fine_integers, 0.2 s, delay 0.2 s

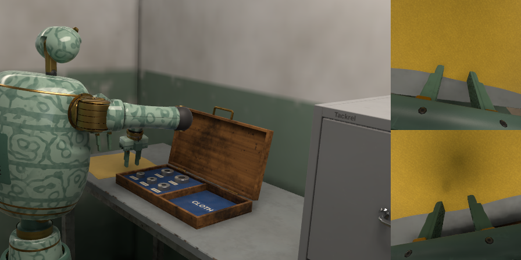R 439 -37 883, 6 17 -98, 97 -26 1, 39. L 506 216 883, -4 -17 -98, -96 27 0, 40. Base. Camera -852 -1384 1474, 77 60 -23, 63 -78 5
43917,-3679,88321,-23982,-18477,-2297,3942,50589,21597,88335,18166,-23891,1632,3988,0,0,0

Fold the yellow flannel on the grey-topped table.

43389,-3652,85670,-23980,-18484,-2321,3942,50034,21665,85644,18166,-23898,1647,3988,0,-8,-1
